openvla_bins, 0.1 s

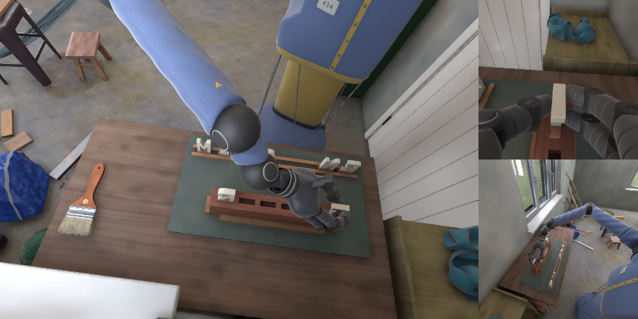R 243 121 621, 78 38 50, -12 87 -47, 9, tips 0 -16 176, 15 15 177, -15 15 178. Base. Camera 736, 8 -45 -89

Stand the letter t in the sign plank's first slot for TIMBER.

128 128 129 128 128 128 0 128 126 129 128 130 129 128 130 129 128 128 128
